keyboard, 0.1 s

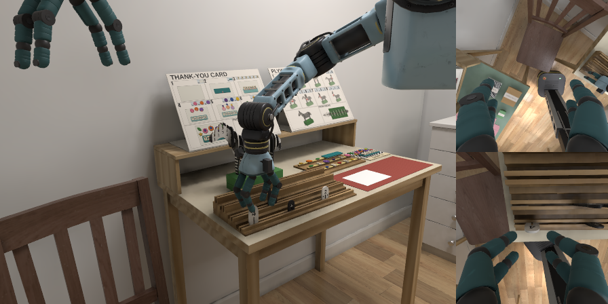R 61 341 754, 0 100 0, 85 0 52, 44, tips 19 -30 131, 19 30 131, -19 31 131, -19 -30 131. L -205 -19 457, 0 100 0, 45 0 89, 112, tips 19 66 131, 19 -66 131, -19 -66 131, -19 66 131. Base. Camera 427, -1 26 96, 100 4 0

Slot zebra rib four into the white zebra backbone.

R> f5 x8 thumb 0 4 -1 index 0 -7 -1 middle 0 -6 -1 ring 0 6 -1
